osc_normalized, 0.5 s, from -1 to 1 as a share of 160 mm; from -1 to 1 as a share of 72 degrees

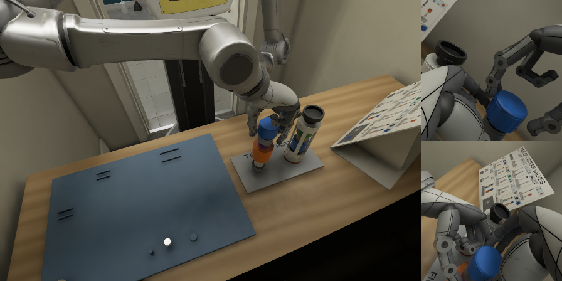R 558 38 208, 0 0 -100, 10 100 0, 53, tips 13 16 134, 25 85 136, 7 85 135, -11 43 71. L 555 44 165, 70 -62 -36, -67 -75 0, 34, tips 13 -16 134, 16 -85 136, 6 -47 80, -11 -43 72. Base. Camera 845 -191 600, -59 18 -79, 33 94 -3

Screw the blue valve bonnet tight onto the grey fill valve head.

[-0.002, 0.011, 0.004, 0.000, 0.000, 0.000, 0.18, 0.008, 0.033, 0.000, -0.003, -0.047, 0.000, 0.000, -0.030, 0.000, 0.000, 0.000, 0.000, 0.000, 0.003, 0.004, 0.000, 0.000, 0.000, 0.49, 0.007, -0.025, 0.000, 0.000, 0.041, 0.000, 0.000, 0.000, 0.000, 0.000, 0.000, 0.000, 0.000, 0.000, 0.000]
